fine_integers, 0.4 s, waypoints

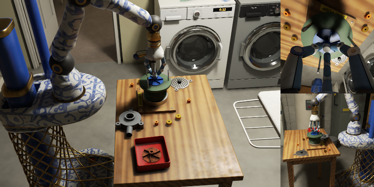R 477 29 966, 1 0 -100, 15 99 0, 21, tips 0 -20 147, 15 9 147, -15 8 147. Base. Camera 410 -1197 1784, -1 80 -61, 100 -3 -4
47702,2898,96617,2337,31255,-30,2056,0,-2025,14651,1495,857,14656,-1521,837,14689,0,0,0

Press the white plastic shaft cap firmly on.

47638,2674,98001,2336,31257,-35,2452,0,-2059,14649,1775,1002,14656,-1791,1004,14688,-3,5,3
